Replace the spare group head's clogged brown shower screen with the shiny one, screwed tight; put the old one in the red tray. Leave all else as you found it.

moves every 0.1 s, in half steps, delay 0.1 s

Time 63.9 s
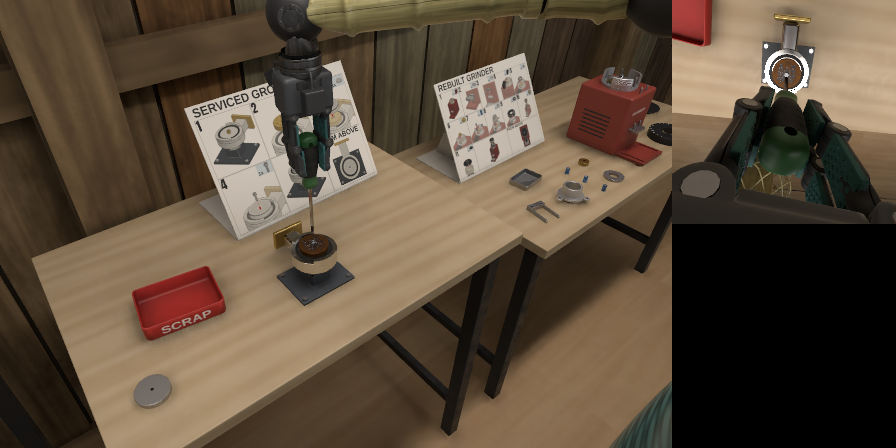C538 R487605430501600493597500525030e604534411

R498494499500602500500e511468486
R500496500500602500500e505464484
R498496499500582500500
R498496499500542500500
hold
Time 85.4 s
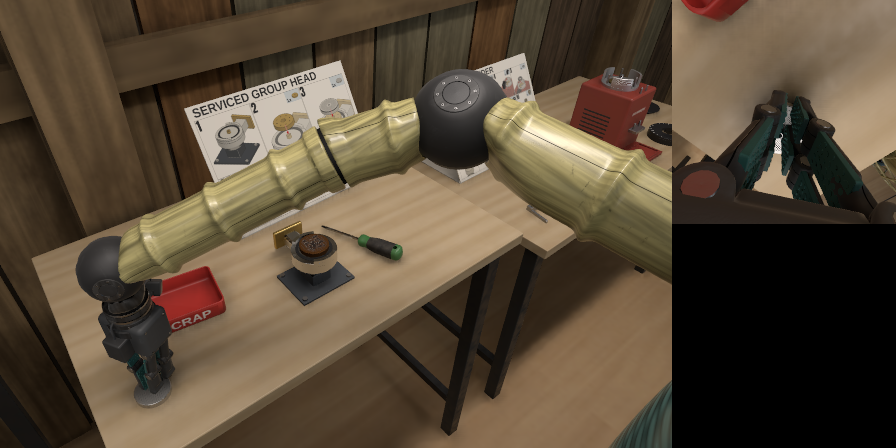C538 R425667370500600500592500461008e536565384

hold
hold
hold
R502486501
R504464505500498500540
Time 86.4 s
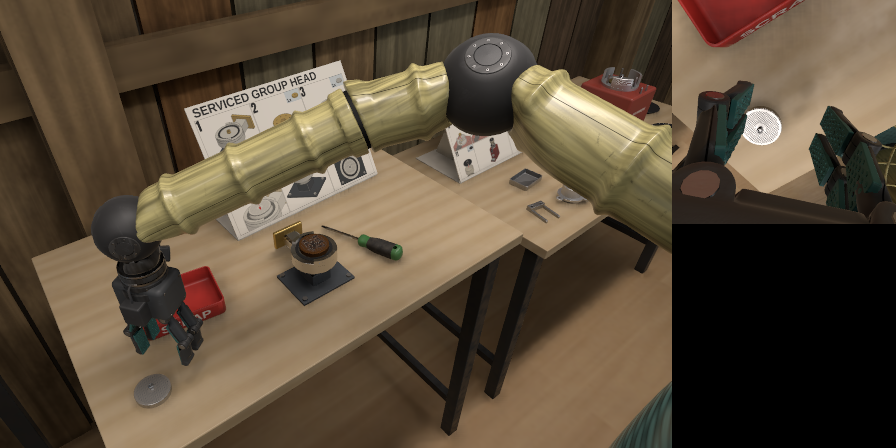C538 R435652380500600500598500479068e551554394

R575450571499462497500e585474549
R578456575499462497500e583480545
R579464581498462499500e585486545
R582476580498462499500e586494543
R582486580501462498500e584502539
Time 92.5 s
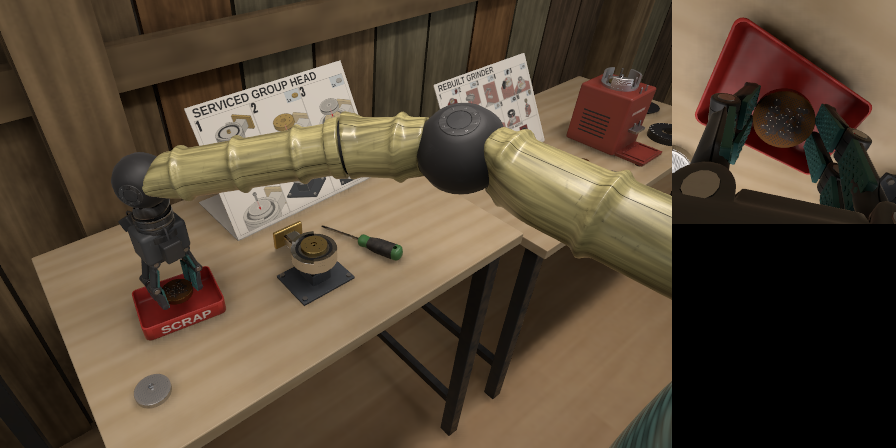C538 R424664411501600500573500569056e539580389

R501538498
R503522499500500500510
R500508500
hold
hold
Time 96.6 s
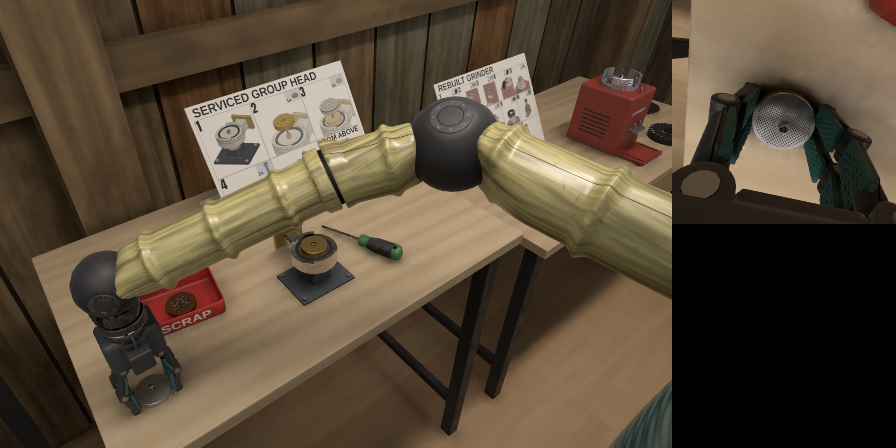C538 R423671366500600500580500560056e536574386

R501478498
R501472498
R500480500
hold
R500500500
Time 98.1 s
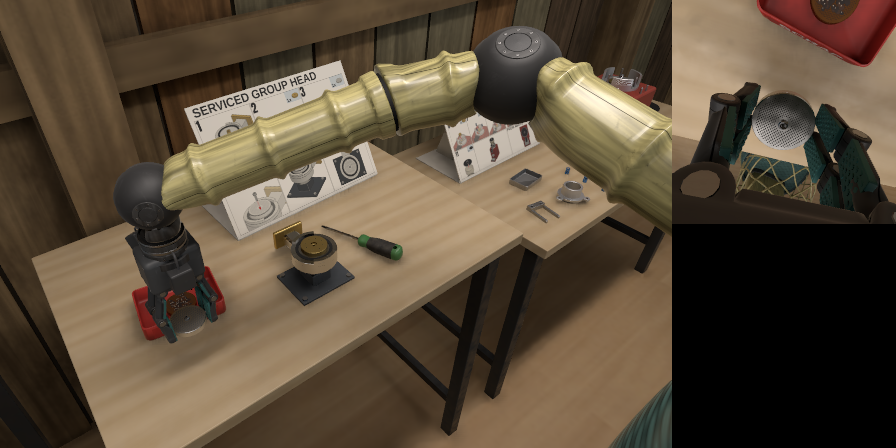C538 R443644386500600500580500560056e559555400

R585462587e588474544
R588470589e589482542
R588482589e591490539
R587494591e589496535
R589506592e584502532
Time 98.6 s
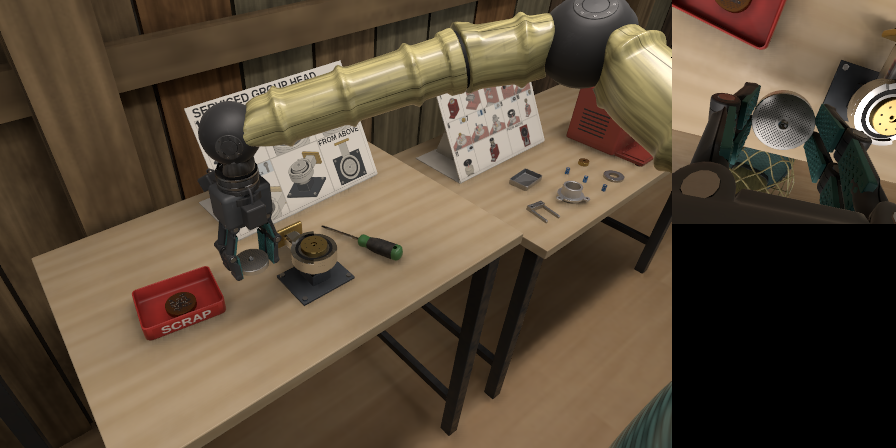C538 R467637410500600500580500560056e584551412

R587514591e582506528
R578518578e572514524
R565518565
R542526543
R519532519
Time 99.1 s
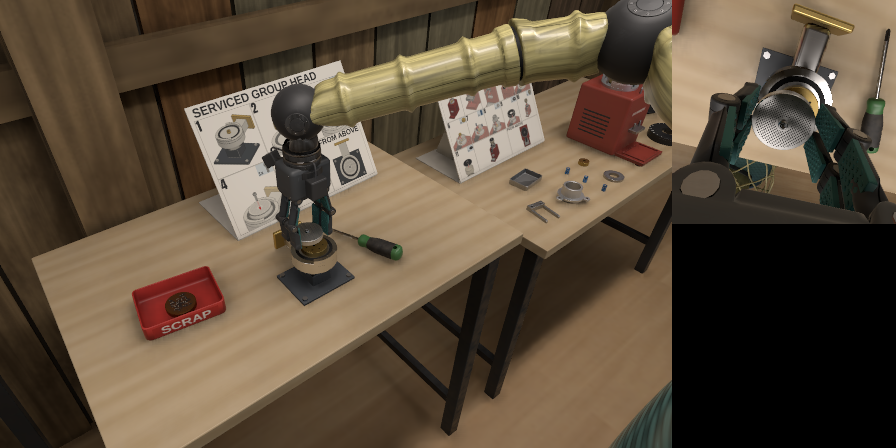C538 R487643430500600500580500560056e602554418

R504524505
hold
hold
hold
R500500500
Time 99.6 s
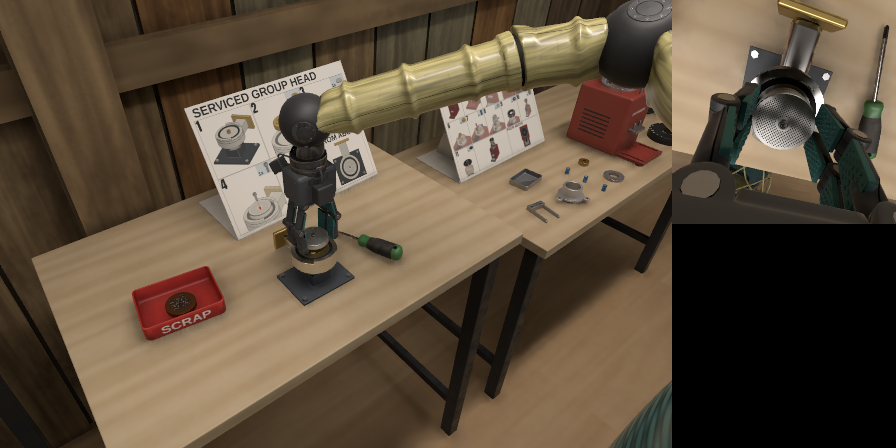C538 R487646431500600500580500560056e602555418

hold
R501504498
R502508497
R501510498e502512504
R498508499
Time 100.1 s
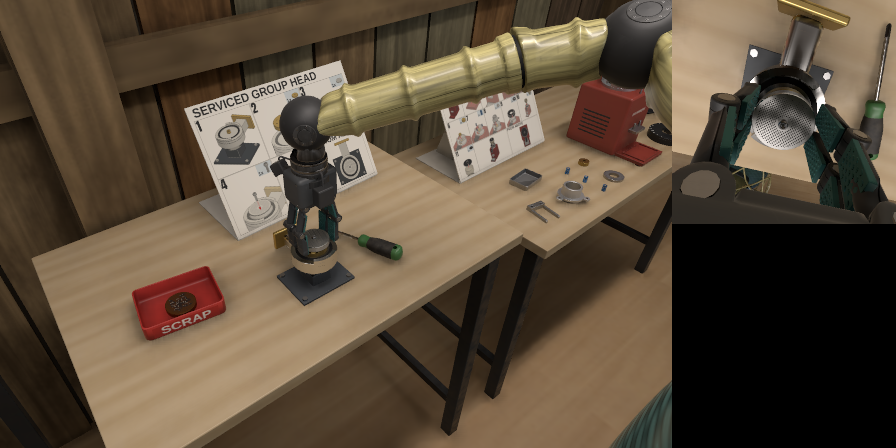C538 R487647430500600500580500560056e602556419

R500508500
R501508498
R501508498
R498508499
R498510499
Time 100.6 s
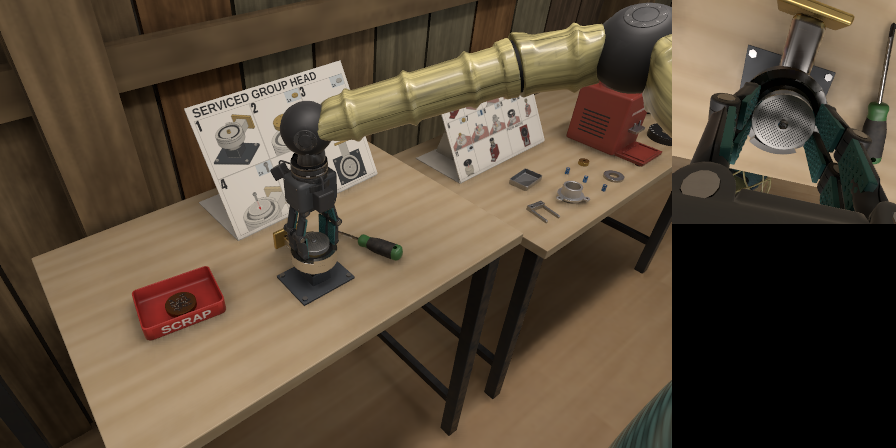C538 R487649431500600500580500560056e602557419

R501510498
hold
hold
R500498500
hold
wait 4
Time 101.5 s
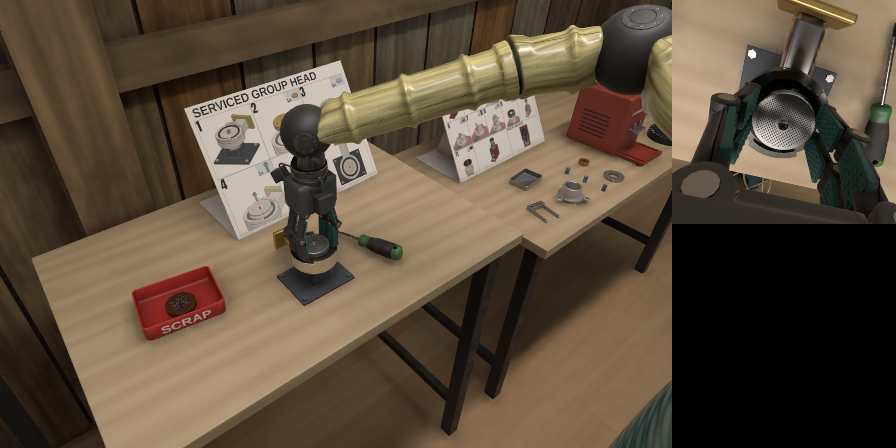C538 R487650431500600500580500560056e602558419

R501500498500500500510
hold
hold
hold
R500486500
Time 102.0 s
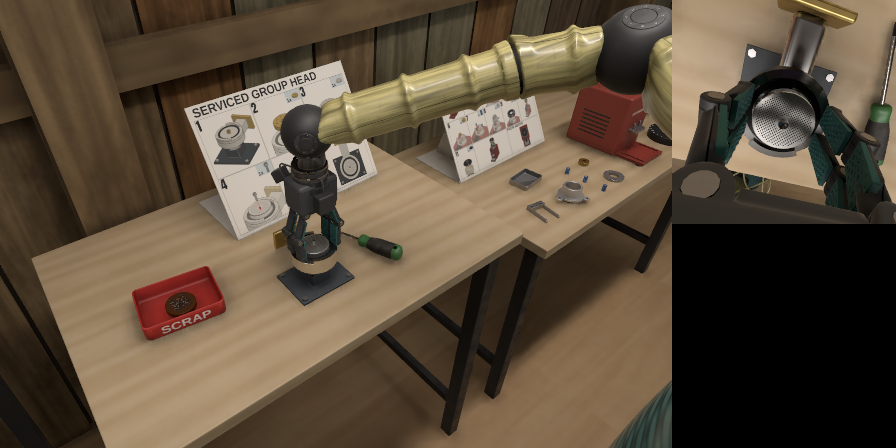C538 R488650430500600500580500560066e602558419

R503460502500498500500
R527442513500492500494e533472500
R564438529500486500500e571474504
R593464544500480500500e592486508
R604504552500474500500e597508512
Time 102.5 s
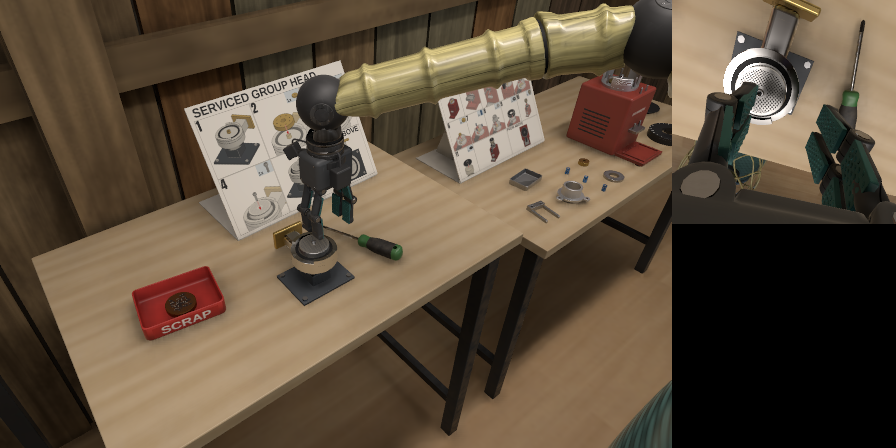C538 R500638436500600501573500568060e616552419

R603542551498472499500e591530513
R593568544498474499500e576540510
R575572538500478500500e558542509
R555558525500482500500
R534538514501488498500
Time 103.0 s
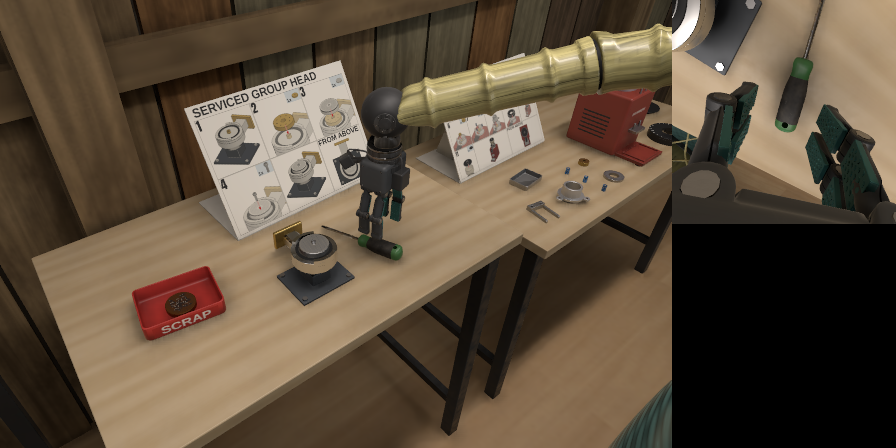C538 R523654448499600500556501583060e635561422

R513516506
hold
hold
hold
hold
R494516498500502500490
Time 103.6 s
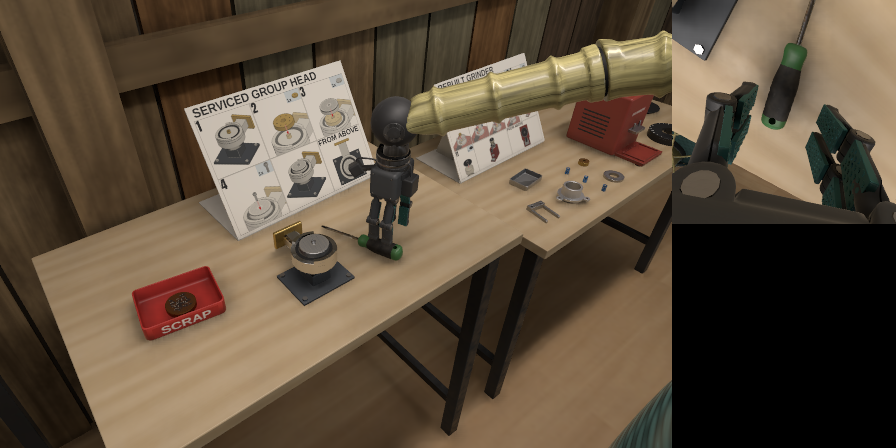C538 R525656449500600500554500584060e636561422

R491534499
R491548499498502499500e487530506
R494552498e491536506
R497548498499502502500
R498536499
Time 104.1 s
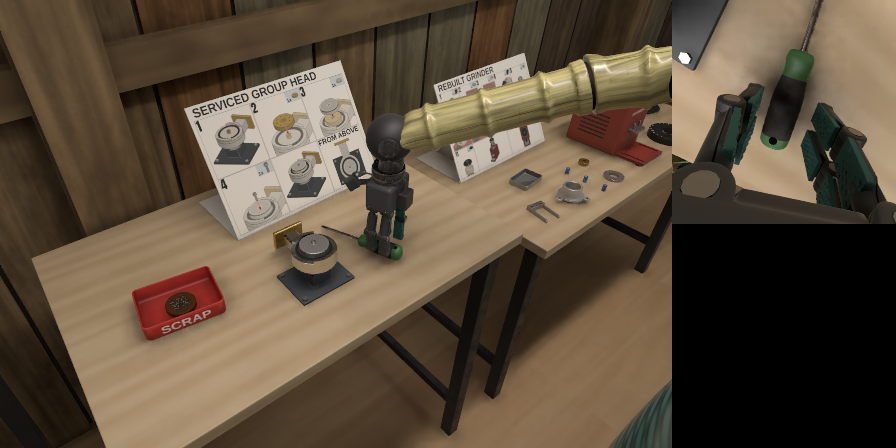C538 R523667448500600499556501583050e633568423

R500520500
hold
hold
R500498500500500500460
R500500500500500500460
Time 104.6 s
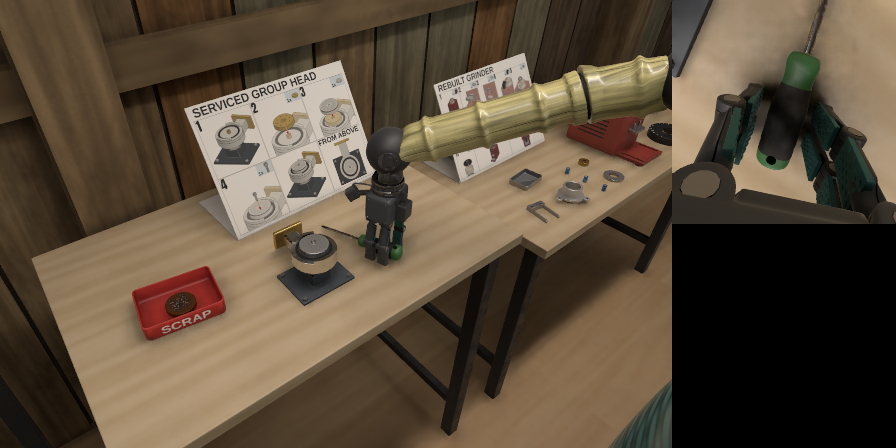C538 R523670448500600499556501583050e633569423

R498500499500500500460
R501500498501500498467
hold
R498500499500500500500
hold
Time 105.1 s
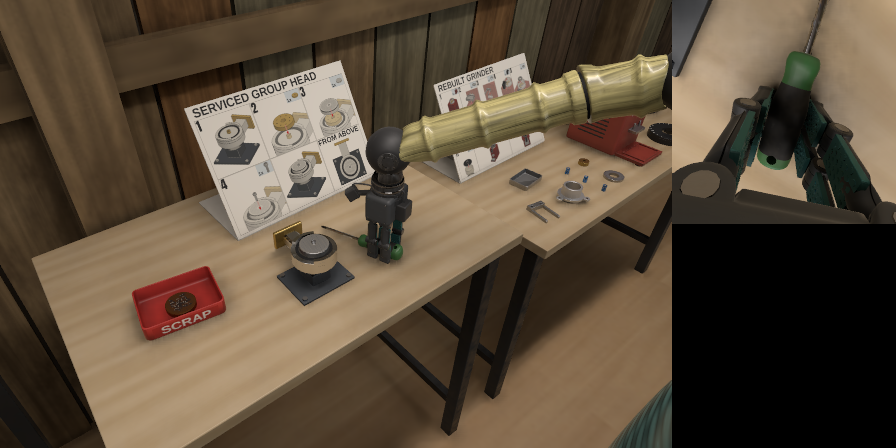C538 R523670448500600499556500583032e632569423

hold
hold
R505476503499496497500
R512450510497492493507e505476496
R531430529490478482500e493472496
R549428545483464468500e472474496
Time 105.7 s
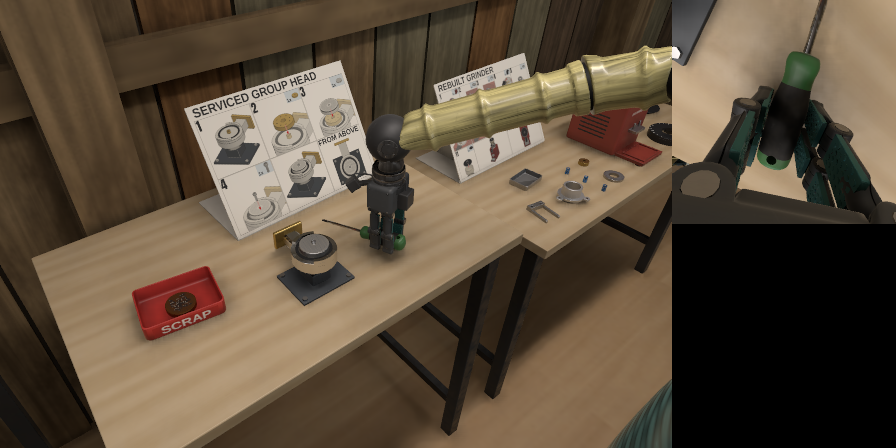C538 R527661451507600496548500588033e632565423

R550432560482458460500e448472496
R543440563487456456500e428472494
R533442561491454454500e415472491
R523444557494452454500e407468486
R512448552499454452500e391446474
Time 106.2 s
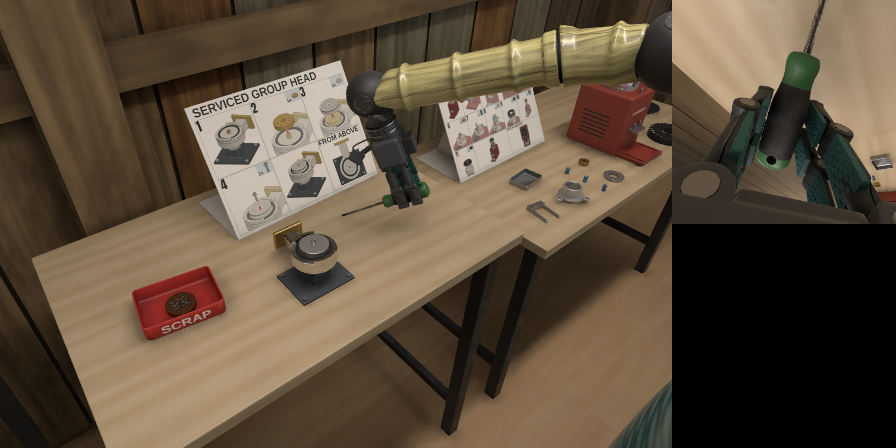C538 R538645468546588495508501600033e614557421

R503452547504454453500e383430461
R494452539507452455500e384430455
R490456531510452454500e398440452
R486460522515454457500
R485466512518454460500
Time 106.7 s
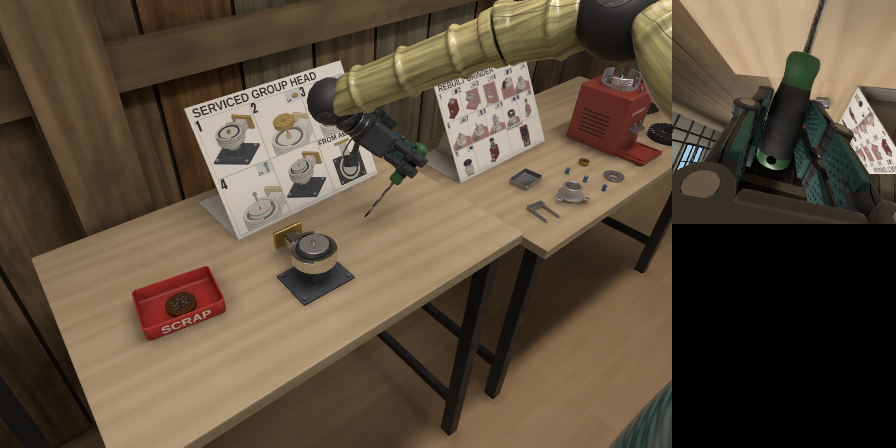C538 R537633478574561527465500594033e587541410

R483470501521454459500
R483476489525454461500e451462462
R485482479528454463500e458462462
R490488470530454464500e459462460
R500494460532454468500e457466459
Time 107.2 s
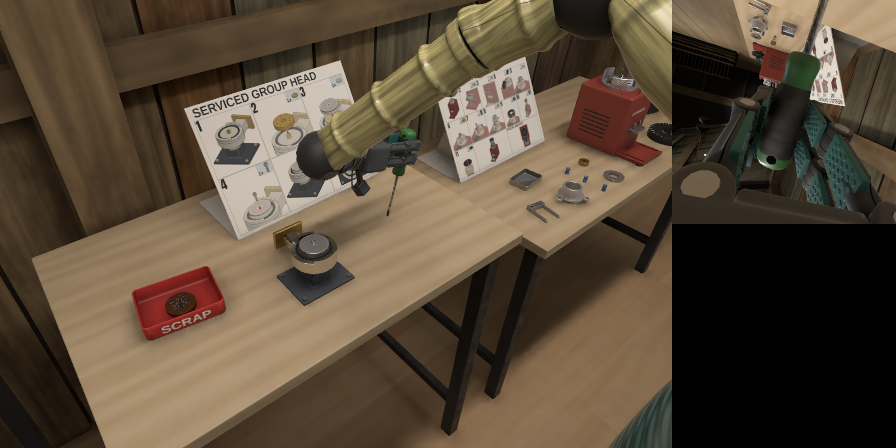C538 R533627475568522570428500570033e573531399

R503502454533456474500e454476461
R506518461526466481500e457498475
R505532473517480487500e466518490
R503526488509490494500
hold
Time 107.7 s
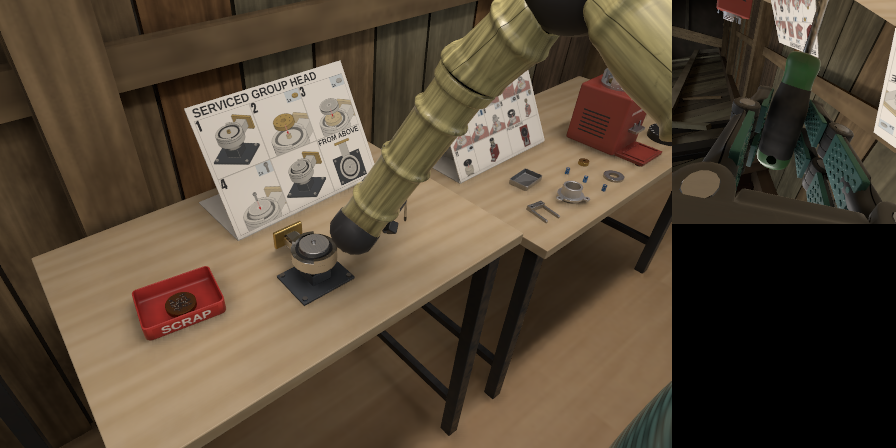C538 R534632466547495588412501547033e564530393

R501496498
hold
hold
R499504502
R500508500
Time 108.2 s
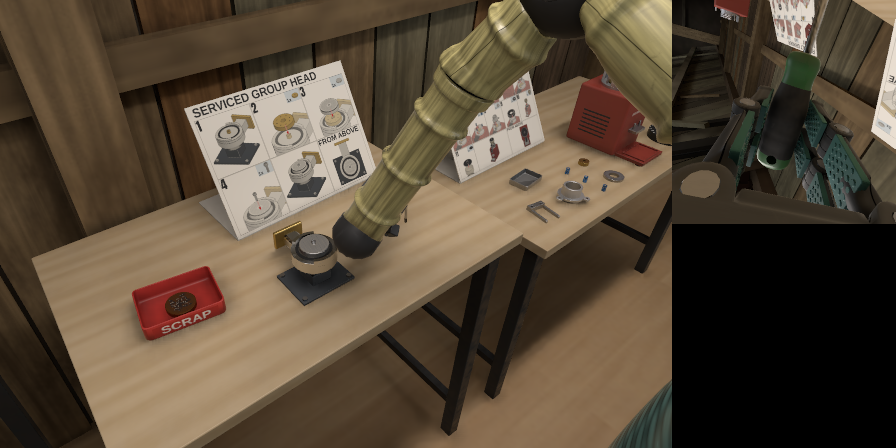C538 R534632466547496588412500547033e564530393

R501510498
R500512500
R500512500
R500512500
R501510498
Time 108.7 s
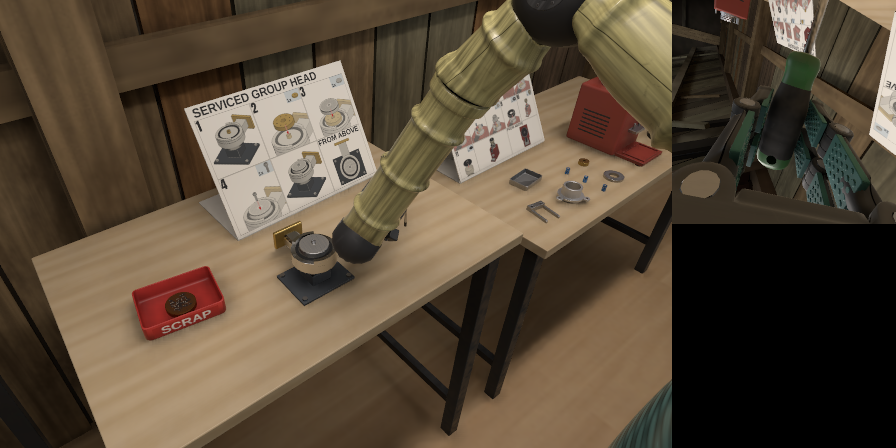C538 R534635466547495588412501547033e563533394

R500498500
hold
R500500500
hold
hold
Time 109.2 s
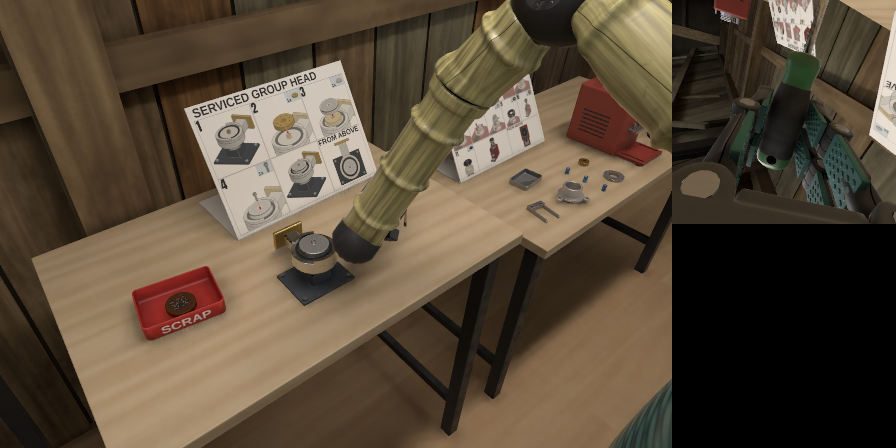C538 R534635466547495588412500547033e563532393

hold
R501502498487500509500
R499504497473500516500
R499504497467500519500e566464518
R500504500467500519500
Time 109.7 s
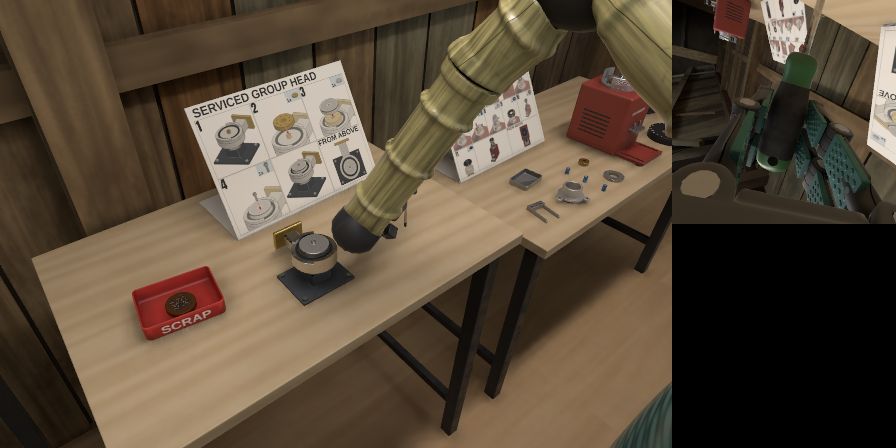C538 R534635466547514587412499547032e571527396

R502504501466500516500
R500504500466498516500
R498504499465498518500e579482521
R500504500464500520500
R503506502467500519500
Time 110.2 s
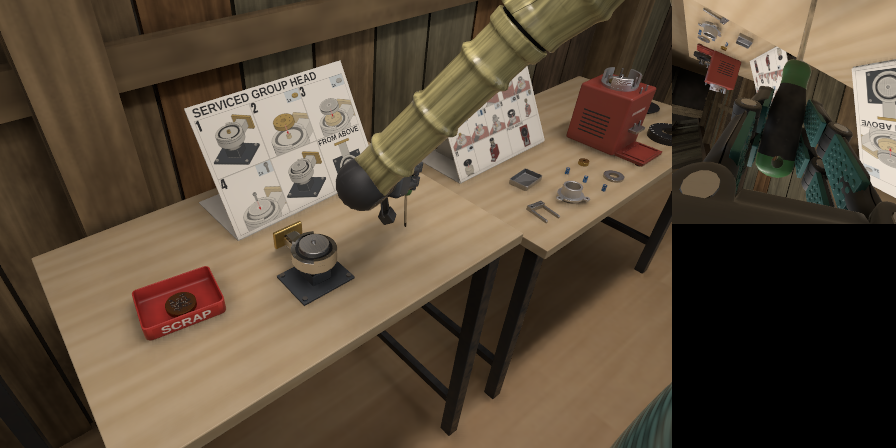C538 R534635465541548577412500547032e591520400

R502506501467500519500
R500506500465500518500e579506524
R501506503465500518500
R502506504464498520500
R502506501464498520500
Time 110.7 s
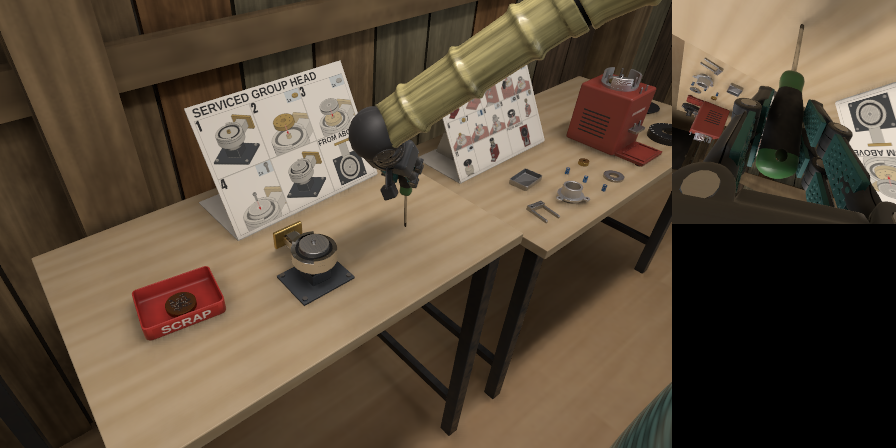C538 R534635465530576557412500547032e611520405

R502506501465500518500e569530525
R501508503465500518500
R501508503465500518500
R502508501465500518500
R502508501465500518500
